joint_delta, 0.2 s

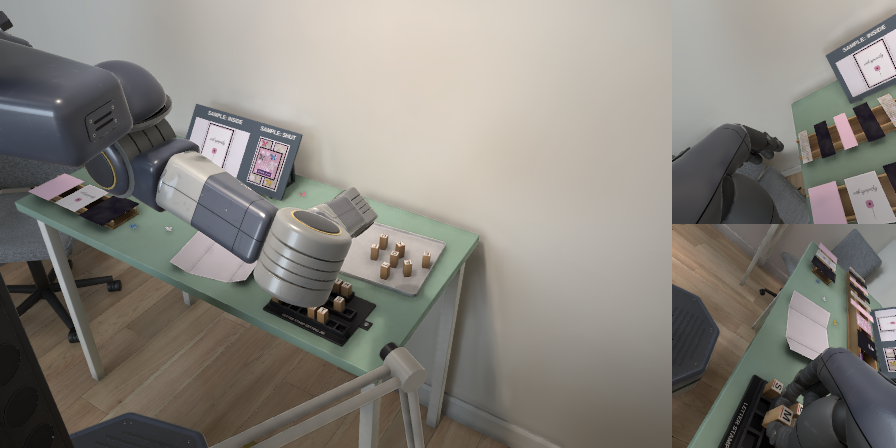R joints 106 80 -117 100 116 -60 -92, 278 -358 66, 1 0 -100, 30 95 0, 3, tips 15 34 124, 16 60 125, 7 45 63, -10 43 56, -22 42 51. L joints 70 72 -52 111 65 -98 24, 455 329 321, 0 0 -100, -100 0 0, 96, tips 15 12 123, 21 -106 124, 4 -106 125, -13 -107 122, -28 -104 102. Torso joints 500. Base. Camera -504 -684 801, 78 25 -57, 30 -95 0

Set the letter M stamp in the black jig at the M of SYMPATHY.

R493489486489493498474497t501510497i502490497m500500500r500500500l501499500 B500500500
